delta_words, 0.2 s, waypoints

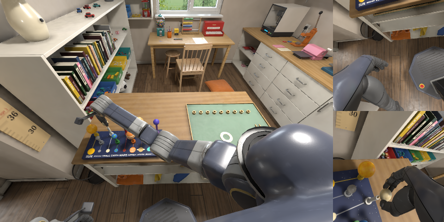R -349 567 423, 0 100 0, -70 0 71, 24, tips 15 26 124, 24 65 125, 7 64 126, -10 42 57, -22 41 53. L -260 592 -36, 32 85 -43, 50 -53 -68, 96, tips 15 12 123, 21 -106 124, 4 -106 125, -13 -107 122, -28 -104 102. Base. Head -26 48. Camera 728, 0 74 67, 100 0 0

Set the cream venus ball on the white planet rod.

R left 1 down 18 tipaway 0 close 15t501509498i499496499m500495498r500500500l501500501 L tipaway 0 B500500500 E500500
